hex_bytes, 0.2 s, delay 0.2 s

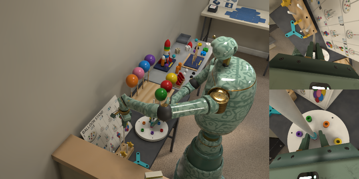R 182 1427 1394, -59 77 -25, -39 0 92, 32. L -20 1262 1209, 1 100 1, -39 -1 92, 9. Base. Camera 1497, 2 62 78, 100 -4 0

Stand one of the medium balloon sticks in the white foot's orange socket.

80281B68D800800800B636599717FB8057FF84CFFF800800800
